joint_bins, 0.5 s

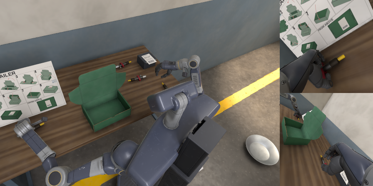R joints 91 63 -31 112 103 -98 -16, 351 -358 205, 30 17 -94, 81 47 35, 22, tips 14 29 124, 21 65 125, 4 66 125, -12 65 121, -27 68 109. L joints 51 75 -69 51 73 -56 -13, 670 415 2, 6 0 -100, -99 13 -6, 28, tips 16 -17 106, 16 -76 107, 6 -43 73, -10 -40 66, -21 -39 60. Torso joints 426. Base. Camera -138 461 1085, 40 -52 -75, -72 -69 9

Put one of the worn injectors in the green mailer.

128 128 128 128 128 128 128 57 128 128 128 128 128 128 128 128 128 128 128 128 128 128 128 127 128 128 127 129 128 128 53 129 124 128 129 132 128 129 128 129 128 128 128 128 128 128 128 128 128 128
